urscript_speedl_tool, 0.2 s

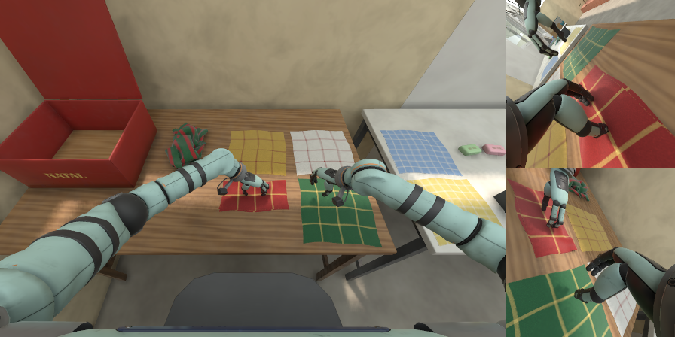R 218 582 352, 0 100 0, -49 0 87, 39, tips 13 14 105, 18 66 105, 3 66 105. L 5 660 375, 3 100 0, -100 3 -1, 49, tips 12 -9 104, 17 -70 106, 3 -70 105. Base. Head 0 51. Camera 1475, 0 80 60, 100 0 0

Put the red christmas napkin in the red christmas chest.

speedl(in_tool([0.000, 0.000, 0.000, 0.00, 0.00, 0.00]), a=5) # right
rq_move(130) # right
set_thumb([0.000, 0.000, 0.000]) # right
set_index([0.000, 0.000, 0.000]) # right
set_middle([0.000, 0.000, 0.000]) # right
speedl(in_tool([-0.004, -0.003, 0.014, 0.00, 0.00, 0.00]), a=5) # left
rq_move(101) # left
set_thumb([0.000, 0.000, 0.000]) # left
set_index([0.000, 0.000, 0.000]) # left
set_middle([0.000, 0.000, 0.000]) # left
set_base([0.000, 0.000, 0.00])
set_head([0.00, 0.00])
